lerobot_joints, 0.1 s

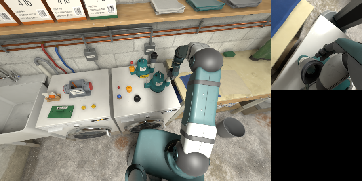R joints -5 50 77 53 170, 682 49 190, 58 16 -80, -77 -21 -60, 82, tips 15 -2 124, 21 95 126, 4 95 125. Torso joints 792. Base. Head 15 58. Camera 7 191 879, 51 14 -85, 26 -97 0
{"j1.pos": -5.3, "j2.pos": 50.5, "j3.pos": 77.1, "j4.pos": 52.6, "j5.pos": 170.0, "grip.pos": 86, "thumb_x.pos": 15.0, "thumb_y.pos": -1.8, "thumb_z.pos": 124.3, "index_x.pos": 21.3, "index_y.pos": 95.2, "index_z.pos": 125.6, "middle_x.pos": 3.7, "middle_y.pos": 95.4, "middle_z.pos": 125.0, "t1.pos": 791.6, "forward.pos": 0.0, "left.pos": 0.0, "turn_left.pos": 0.0, "pan.pos": 15.0, "tilt.pos": 58.0}

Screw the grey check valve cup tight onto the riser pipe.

{"j1.pos": -5.1, "j2.pos": 50.5, "j3.pos": 77.2, "j4.pos": 52.6, "j5.pos": 167.8, "grip.pos": 86, "thumb_x.pos": 14.7, "thumb_y.pos": -2.0, "thumb_z.pos": 124.3, "index_x.pos": 21.2, "index_y.pos": 96.2, "index_z.pos": 125.6, "middle_x.pos": 3.8, "middle_y.pos": 95.6, "middle_z.pos": 125.0, "t1.pos": 791.6, "forward.pos": 0.0, "left.pos": 0.0, "turn_left.pos": 0.0, "pan.pos": 14.9, "tilt.pos": 57.9}
